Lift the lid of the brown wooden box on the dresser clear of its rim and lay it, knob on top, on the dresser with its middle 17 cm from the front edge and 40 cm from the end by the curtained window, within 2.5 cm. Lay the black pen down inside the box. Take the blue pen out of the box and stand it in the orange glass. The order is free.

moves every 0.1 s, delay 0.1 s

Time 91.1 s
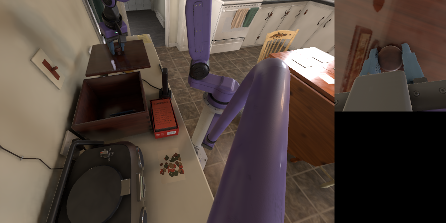C554 R437574399472592529573500569039e517503368

R499508554
R499510553
R499512552
R499514552
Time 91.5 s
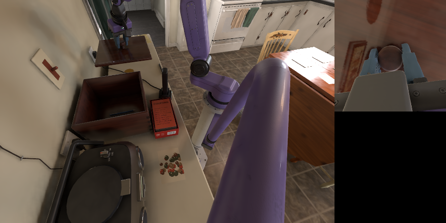C554 R436578423472592529573500569039e512506379

R498516551
R498518551
R499519551
R499519550
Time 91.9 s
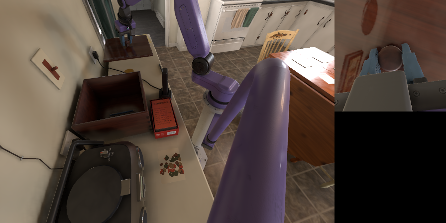C554 R435586445472592529573500569039e506512393

R499519550
R498520550
R498520549
R498520549
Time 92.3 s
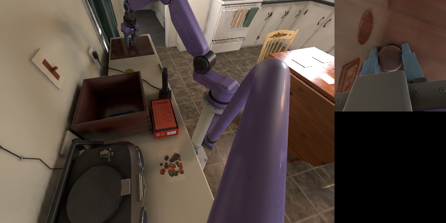C554 R434596468472592529573500569039e500523408

R499524547
R498529542
R499535529
R498537513
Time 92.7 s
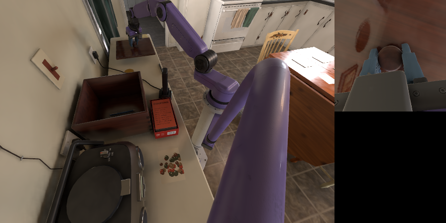C554 R434608488472591529573500569039e496541422

R498530503
R500519500
R500512499
R500509499
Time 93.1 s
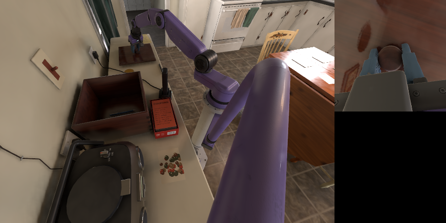C554 R434621490472591530573500569039e495550426

R499505499
hold
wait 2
R500501499500500500519
hold
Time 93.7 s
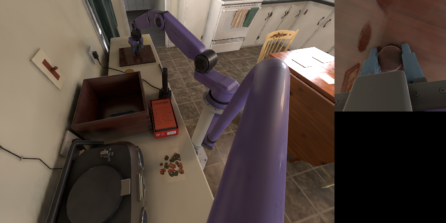C554 R433623490472591530573500569039e494552426

hold
hold
hold
hold
R502491499
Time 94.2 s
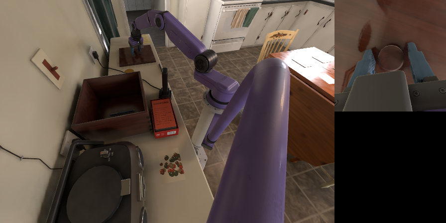C554 R433623489472591530573500569058e494551426

R505480496500500500481
R512470489499501499500
R519466482497504498500
R529476474494508497500
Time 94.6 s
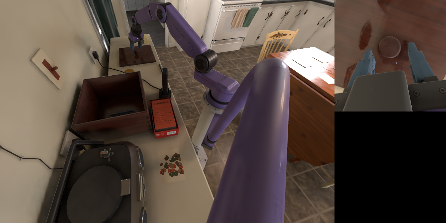C554 R437613486473592529574500568044e496543424

R539490467492510495500
R543498464490512494500
R542501463490513494500
R542503462490513494500
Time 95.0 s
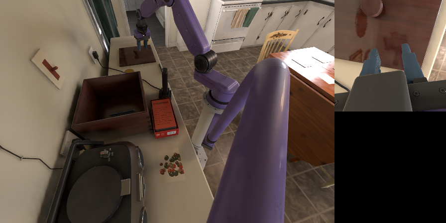C554 R456609470485597520585502553039e506524414

R543503462489513495500
R543503463489513495500
R542504463490513494500e520484490
R539509465491511494500e517488492
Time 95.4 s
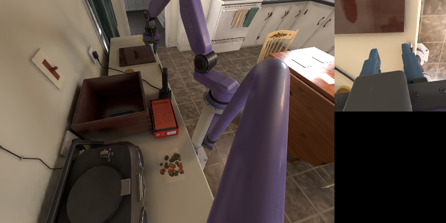C554 R472610456494599509593503537039e512517409

R536513469492509495500
R525514478495506497500
R514514489
R505509495
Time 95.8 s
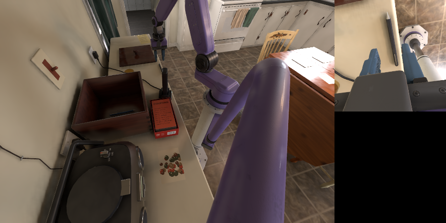C554 R486615445500600501597500526039e518512406

hold
R500500500
hold
R500501500
R500509499
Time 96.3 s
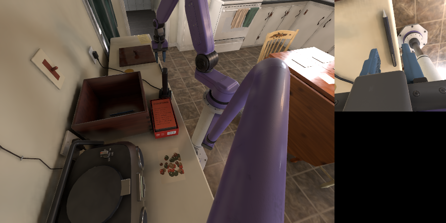C554 R486616444500600501597500526039e518513407

R500518498499499500500
R501522498
R501522499500499500500
R500518499
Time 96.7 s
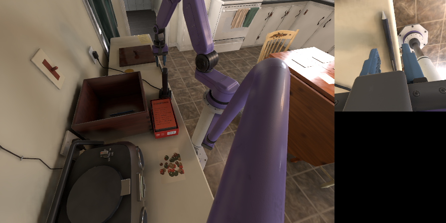C554 R487624443500600500596500527039e516515410

R500513499
R500507500
hold
hold
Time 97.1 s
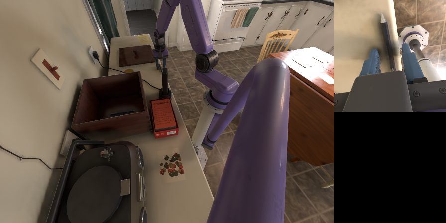C554 R487629443500600500596500528039e513518412

R500500500500500500461
hold
hold
hold
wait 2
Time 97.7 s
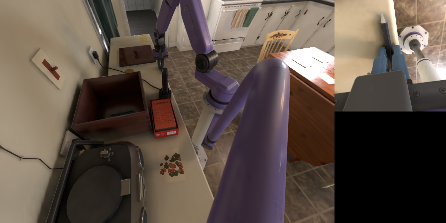C554 R487629443500600500596500528007e513518412

hold
hold
R500489499
R498477497500499500500
R493468489500494500500
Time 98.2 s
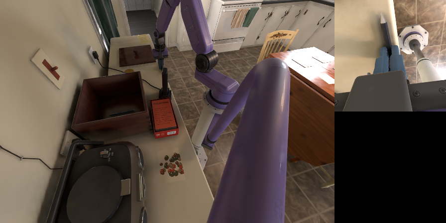C554 R487627443500600500596500528007e514517411

R487463480500489500500
R484466474500485500500
R482473470499482500500
R481477468499481500500
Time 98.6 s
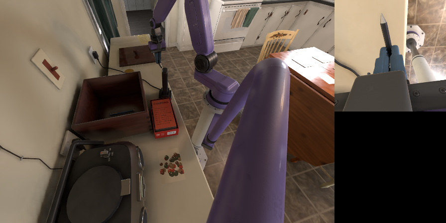C554 R482612435500600500591500542007e518510400

R480478468500481500500
R480478469500481500500
R480477469500481500500
R480477468500481500500
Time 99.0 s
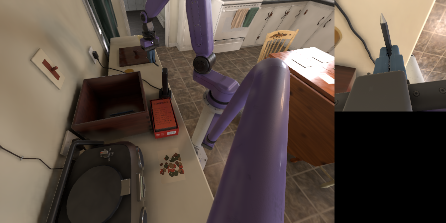C554 R474602421500600500575500566007e519506389

R481477469500481500500
R481477468499481500500
R480478468499481500500
R479479467500481500500
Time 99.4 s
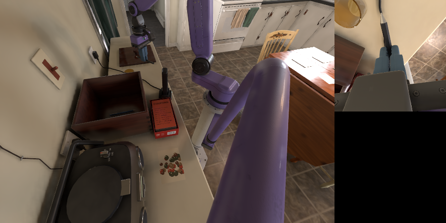C554 R464590405500600500549500587007e519504379

R479481466500481500500
R478483464500481500500
R476485461500481500500
R474488458499482500500
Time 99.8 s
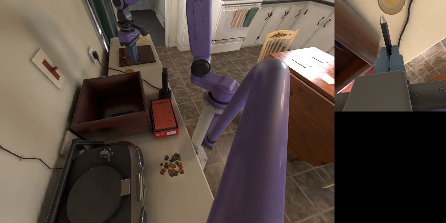C554 R456583392500600500525500597007e517504375

R473492456499482500500
R472497454500482500500
R471501454500483500500
R472510456500484501500
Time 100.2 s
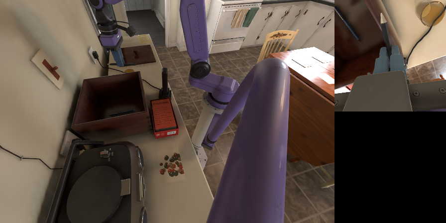C554 R444579372500600500498500600007e509506368

R475521459500486501500
R481534468500490500500
R487545480499493500500
R493552490499496501500
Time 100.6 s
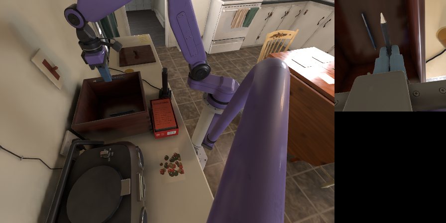C554 R434588355501600501477500597007e498511360

R498554497
R500552500
R501548501
R501536501
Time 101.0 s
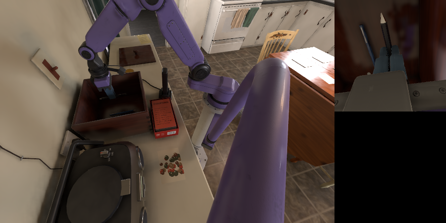C554 R432611352500600500473500596007e488517358

R500524500
R500517500
R500512500
R500506500
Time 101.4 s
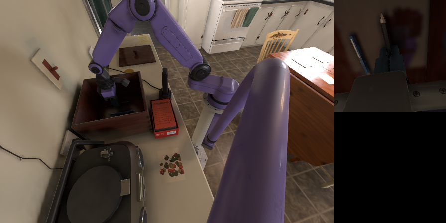C554 R432624352500600500474500596007e482522358

hold
R500500500
hold
R500500500500500500527
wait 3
